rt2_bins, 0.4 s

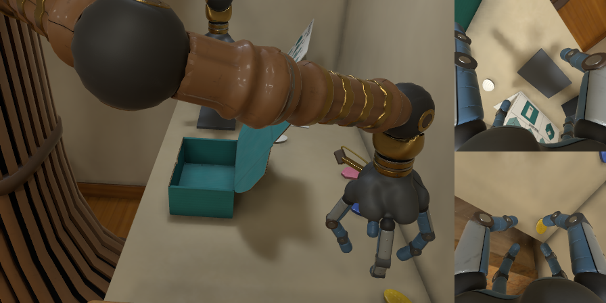R 767 -367 138, 7 1 -100, 98 -18 6, 77, tips 0 -48 179, 49 0 179, 0 48 179, -48 0 179. L 433 308 147, 0 0 -100, -100 1 0, 158, tips 0 91 179, 143 0 160, 0 -87 179, -145 0 158. Base. Camera 505 -939 689, -2 85 -53, 100 5 3

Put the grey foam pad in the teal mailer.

0 180 123 116 131 125 81 155 128 128 128 128 128 128 128 128 128 128 128 128 128 128 128 128 128 128 56 128 127 128 126 128 130 128 128 128 128 128 128 128 128 128
